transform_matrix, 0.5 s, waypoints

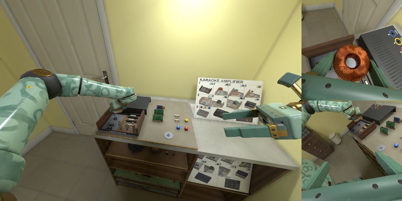R 435 -92 1170, 3 87 -50, 94 -20 -29, 110. L 575 438 982, 26 64 -72, 93 -37 0, 79. Base. Head 22 33. Camera 153 34 1384, 78 31 -54, 37 -93 0
right matrix: 0.351 0.936 0.025 0.435 0.460 -0.196 0.866 -0.092 0.816 -0.293 -0.499 1.170; gripper: 0.110
left matrix: 0.270 0.927 0.260 0.575 0.670 -0.375 0.641 0.438 0.692 0.001 -0.722 0.982; gripper: 0.079
base: 0.000 0.000 0.000
head: 0.383 0.572

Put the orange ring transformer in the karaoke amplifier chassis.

right matrix: 0.350 0.937 0.026 0.435 0.460 -0.195 0.866 -0.093 0.816 -0.291 -0.499 1.170
left matrix: 0.218 0.951 0.219 0.569 0.684 -0.309 0.661 0.472 0.696 0.005 -0.718 0.966; gripper: 0.069
